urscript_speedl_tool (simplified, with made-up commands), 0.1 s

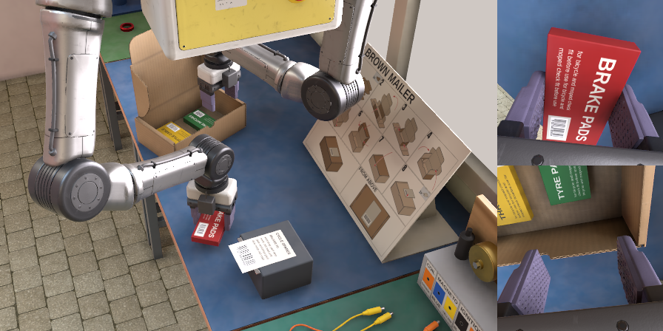R -73 938 1327, 0 100 0, 71 0 71, 65. L -78 1015 989, 0 100 0, 97 0 -25, 59. Base. Camera 1916, 0 66 75, 100 0 0

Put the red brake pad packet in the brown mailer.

right: speedl(in_tool([0.000, 0.000, 0.000, 0.00, 0.00, 0.00]), a=5)
right: rq_move(77)
left: speedl(in_tool([-0.005, 0.007, -0.044, 0.00, 0.00, 0.00]), a=5)
left: rq_move(101)
set_base([0.000, 0.000, 0.00])
